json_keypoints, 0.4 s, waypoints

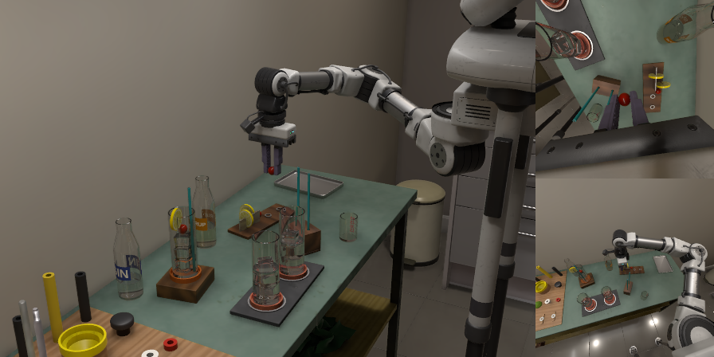R 662 144 1066, 0 1 -100, 100 -6 0, 19. Base. Camera -78 1536 1701, 44 -81 -39, -88 -47 -1
{"arm": {"points": [661.8, 143.4, 1185.9, 642.1, 145.3, 1065.9, 681.4, 143.1, 1065.9]}, "base": [0.0, 0.0, 0.000]}

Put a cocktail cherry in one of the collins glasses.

{"arm": {"points": [592.5, 297.5, 1192.6, 572.8, 298.6, 1072.7, 610.0, 297.6, 1072.4]}, "base": [0.1, 0.1, 0.000]}
